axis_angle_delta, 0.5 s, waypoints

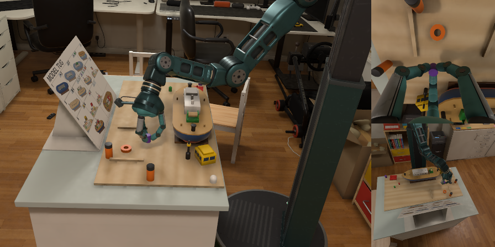R 469 358 74, 0 0 -100, -20 -98 0, 15, tips 0 -15 152, 14 8 152, -13 8 152. Base. Camera 105 1292 716, 21 -84 -51, -96 -28 6

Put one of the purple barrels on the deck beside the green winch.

position: -6.7 -7.2 5.4; rotation: -0.08 0.95 -0.30 0.2; gripper: 0.0; thumb: 0.0 1.0 -0.4; index: -1.2 -0.7 -0.6; middle: 1.3 -0.7 -0.7
base: 0.0 0.0 0.1
